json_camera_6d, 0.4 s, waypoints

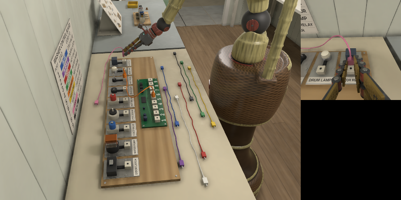R -144 -295 1537, -80 53 28, -13 -61 78, 16. Base. Camera 807, -1 -79 -62
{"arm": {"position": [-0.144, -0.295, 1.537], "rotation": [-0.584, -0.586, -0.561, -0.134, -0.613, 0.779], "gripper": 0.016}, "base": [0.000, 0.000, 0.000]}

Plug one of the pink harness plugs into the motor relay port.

{"arm": {"position": [-0.146, -0.294, 1.536], "rotation": [-0.583, -0.585, -0.564, -0.135, -0.615, 0.777], "gripper": 0.000}, "base": [0.000, 0.000, 0.000]}
